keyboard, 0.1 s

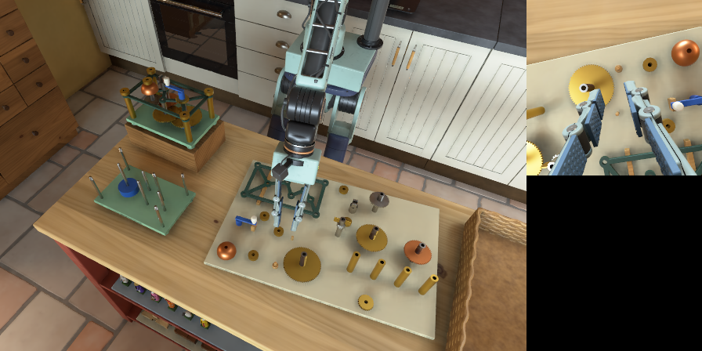R 64 720 457, -9 94 -34, -96 0 27, 29. Base. Camera 1703, 1 77 63, 100 -1 0

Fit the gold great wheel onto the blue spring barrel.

> d16 f16 s12 q2
